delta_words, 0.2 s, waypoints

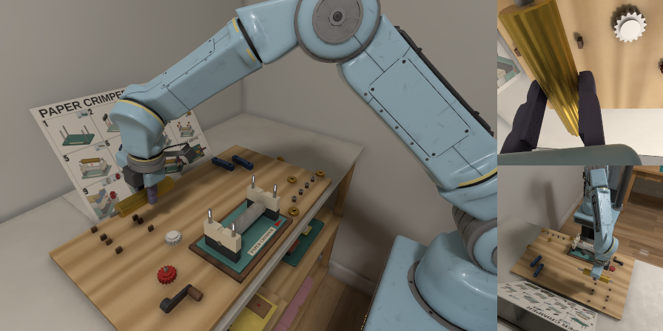R -200 358 448, -12 99 9, 80 14 -58, 31. Camera 1277, 1 52 85, 100 -2 0

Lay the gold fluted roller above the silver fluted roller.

R right 102 up 33 near 7 tipnear 1 tipright 2 close 31
